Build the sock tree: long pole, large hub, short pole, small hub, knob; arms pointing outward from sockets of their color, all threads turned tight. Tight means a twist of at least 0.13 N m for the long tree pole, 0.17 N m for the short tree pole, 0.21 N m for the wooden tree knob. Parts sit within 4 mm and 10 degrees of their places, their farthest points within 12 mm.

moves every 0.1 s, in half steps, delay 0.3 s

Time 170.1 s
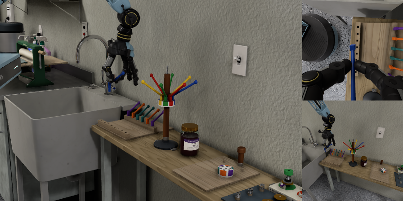C514 R459585690477597509585515550002t500487675i530600674m500512677r470597676e406433646

R540458440496598499500e457472484
R543464437496598499500e460478492
R547470438497598501500e469486497
R554480435497598501500e482496508
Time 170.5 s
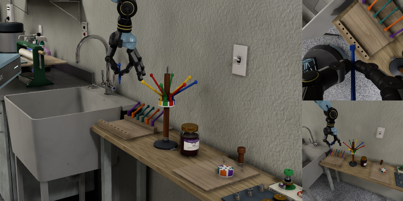C514 R466574678489597520597516479002t500487675i530599675m500512677r470597676e398425638

R563494434496598500500
R569514440496598500500
R574532451497594501500
R571546469498582499500
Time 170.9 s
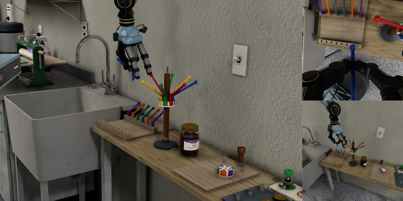C514 R477568664503598521557516419002t500487675i530599675m500512677r470597676e392422637

R561554486498568499500
R540546500498546499500
R523530507498526499500
R509514504499512497500
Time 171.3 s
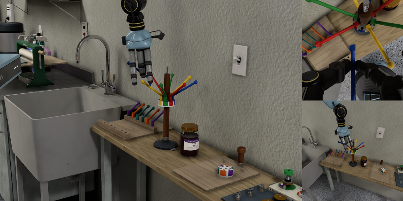C514 R493573653513598514492515401002t500487675i530599675m500512677r470597676e397429647

R501504503501504498500
hold
hold
R510502497498502499500
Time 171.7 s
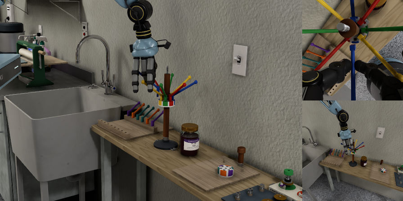C514 R499580653515598509468514406002t500487675i530599675m500512677r470597676e402436656

R518504496496504500500
R518508496496504500500
R510510497
R503510497
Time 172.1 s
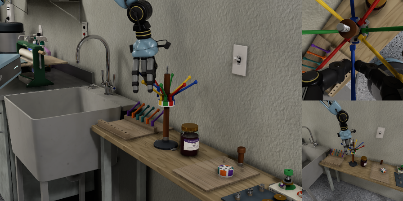C514 R499581653516598509467514406002t500487675i530599675m500512677r470597676e402437656

R501510498500500500500
R500514500
R502516501
hold
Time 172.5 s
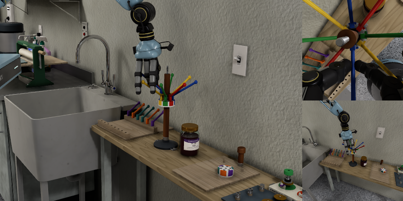C514 R502583653516599507466512407002t500487675i530599675m500512677r470597676e404439658

hold
hold
R503516499t500521490i500499500m500466481r500499500
R504526500t500523488m500463478
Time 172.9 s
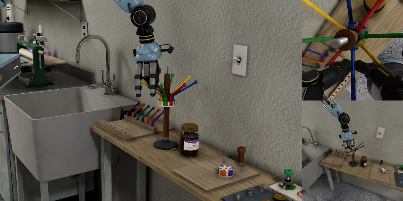C514 R502585653516599506466512407002t500487674i530599675m500512677r470597676e406440658

R504526500t500524487i500499500m500462477r500499500
R503516499i500498501r500499500
Rt500523488i500497501
hold
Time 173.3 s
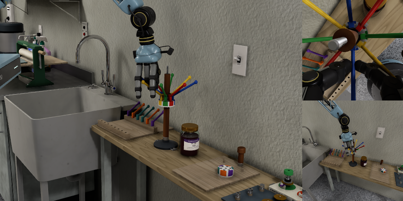C514 R502587653516599506466512407001t500487674i530597675m500512677r470596676e407441659

hold
Rt500512495i500501500m500479491
R503506497t500501500m500499500
R503504499t500499500m500500501
